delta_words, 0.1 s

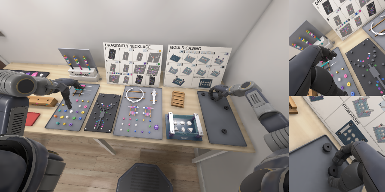R 488 637 476, 0 100 0, -27 0 96, 34, tips 15 23 124, 24 71 125, 6 71 125, -10 40 66, -22 39 60. L -333 434 327, 0 100 0, -9 0 -100, 96, tips 15 12 123, 21 -106 124, 4 -106 125, -13 -107 122, -28 -104 102. Base. Camera 664, 0 80 61, 100 0 0

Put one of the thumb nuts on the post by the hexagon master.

R right 1 down 8 tipaway 0t500500500i500499500m500500500r500500499l500500500 L right 0 tipaway 0 B500500500
